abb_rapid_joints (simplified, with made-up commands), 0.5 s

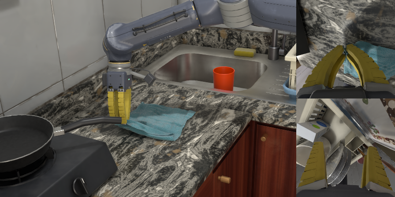R joints 98 12 -88 79 136 -118 108, 639 0 1134, 0 0 -100, -3 -100 0, 110. L joints 93 32 113 53 34 83 151, 422 840 955, -24 9 -97, 92 -31 -26, 1. Camera -750 882 1575, 90 -10 -43, -14 -99 -6
T_ROB_R: MoveAbsJ [97.8,12.4,-87.6,78.8,136.2,-117.5,107.9], v10, fine, tool0;
T_ROB_R: g_MoveTo 110.1;
T_ROB_L: MoveAbsJ [92.7,31.7,112.6,53.1,33.6,83.1,150.9], v10, fine, tool0;
T_ROB_L: g_MoveTo 0.6;

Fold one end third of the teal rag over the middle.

T_ROB_L: MoveAbsJ [84.7,25.6,105.3,43.6,22.3,90.4,155.1], v80, fine, tool0;
T_ROB_L: g_MoveTo 0.8;
